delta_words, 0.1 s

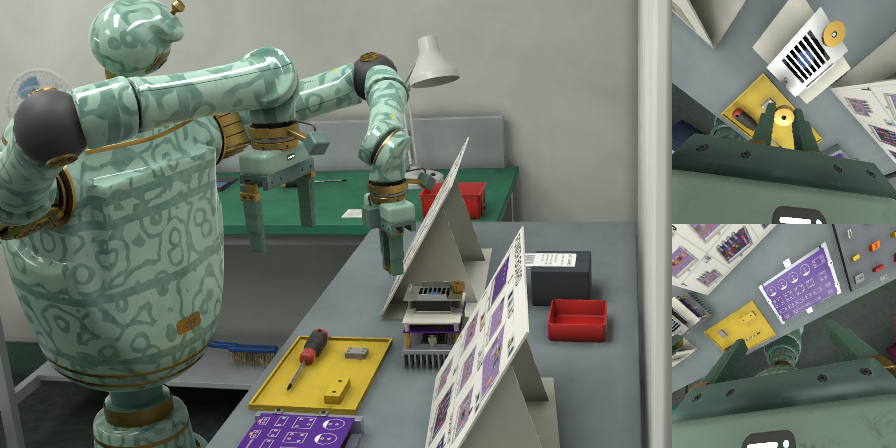R -107 409 1357, 0 100 0, -54 0 -84, 110. L 50 582 1672, 0 100 1, 36 1 -93, 24. Base. Camera 754, -2 29 96, 100 8 0

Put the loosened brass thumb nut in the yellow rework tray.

R right 0 L left 25 near 15 cw 27 tipleft 1 close 24 B500500500
